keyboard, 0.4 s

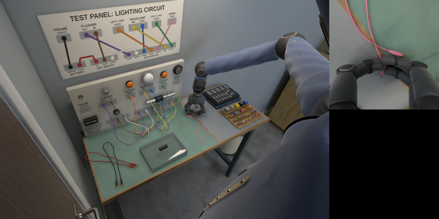R 230 911 948, -1 100 0, -98 -1 17, 0, tips 0 -11 156, 15 4 158, -15 10 158. Base. Camera 912, 2 68 74, 100 -3 0

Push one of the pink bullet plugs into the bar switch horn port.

> d1 r1 w3 z18 thumb 0 -23 11 index 0 25 8 middle 0 20 8
